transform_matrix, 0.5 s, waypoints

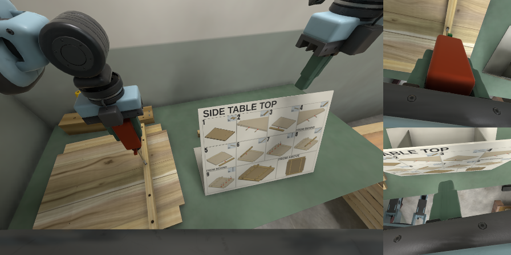R 463 -246 344, 1 0 -100, 34 -94 1, 0. L 411 163 229, -1 1 -100, 26 -97 -1, 42. Base. Head 0 50. Camera 191 0 516, 64 0 -77, 0 -100 0
right matrix: 0.939 0.345 0.010 0.463 0.345 -0.939 -0.002 -0.246 0.009 0.005 -1.000 0.344; gripper: 0.000
left matrix: 0.966 0.258 -0.009 0.411 0.258 -0.966 0.007 0.163 -0.006 -0.009 -1.000 0.229; gripper: 0.042
base: 0.000 0.000 0.000
head: -0.001 0.874

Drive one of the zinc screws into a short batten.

left matrix: 0.966 0.259 -0.008 0.412 0.259 -0.966 0.008 0.163 -0.006 -0.009 -1.000 0.210; gripper: 0.032
head: 0.000 0.873
